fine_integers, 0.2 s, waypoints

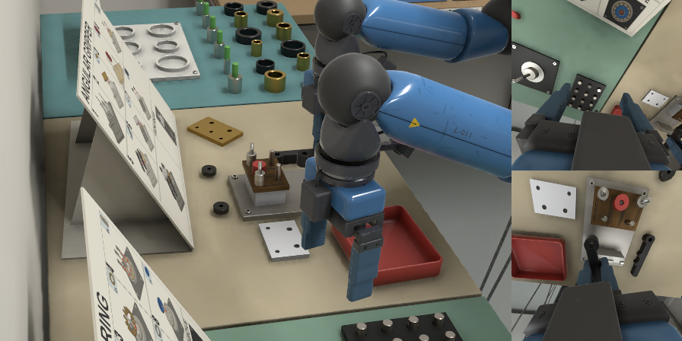R 430 -145 96, 0 0 -100, 33 -94 0, 19. L 534 217 162, 0 0 -100, 24 -97 0, 94. Base. Camera 819 961 770, -20 -83 -52, -98 22 4
43037,-14535,9649,-30934,-5329,-33,1884,53436,21687,16214,31152,3803,-50,9400,0,0,0

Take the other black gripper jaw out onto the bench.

39817,-14542,8021,-28938,-12149,-20,0,53394,21674,16248,31154,3803,-37,9400,-19,8,0
